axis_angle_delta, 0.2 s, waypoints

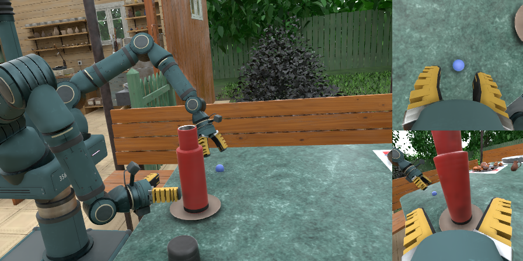R 567 -186 111, 70 71 -5, 71 -70 0, 87. L 640 172 72, 36 -34 -87, -68 -73 0, 57. Camera 848 -947 496, -23 93 -28, 97 21 -10

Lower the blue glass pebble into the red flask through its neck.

right position: 0.9 0.9 -0.2; rotation: -0.76 0.28 -0.59 0.3
left position: -0.1 -0.1 0.0; rotation: 0.77 -0.54 0.33 0.1; gripper: 5.6
